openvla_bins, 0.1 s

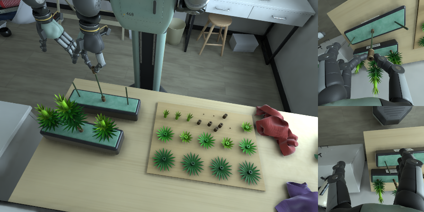R -436 -242 778, -8 55 83, 99 16 -1, 126, tips 0 -75 145, 23 74 147, 0 74 147, -23 74 147. L -250 -149 676, -20 64 75, 83 52 -22, 11, tips 0 14 145, 23 -78 145, 0 -14 146, -23 -78 145. Base. Camera 805, 8 -54 -84

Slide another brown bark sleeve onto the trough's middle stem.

128 128 128 128 128 128 255 128 128 128 128 128 128 128 128 128 128 128 128 128 132 135 119 122 130 0 128 128 128 128 128 128 128 128 128 128 128 128 128 128 128
